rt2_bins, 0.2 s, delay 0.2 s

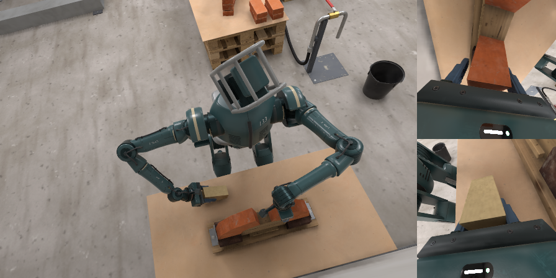R 254 -223 46, -3 80 -60, 100 3 0, 54. L 446 54 224, -1 11 -99, -100 -4 1, 76. Base. Camera 679 -173 1338, -50 0 -86, 19 97 -12

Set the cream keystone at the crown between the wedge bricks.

0 143 129 156 118 128 130 153 127 131 148 122 127 128 63 128 128 128
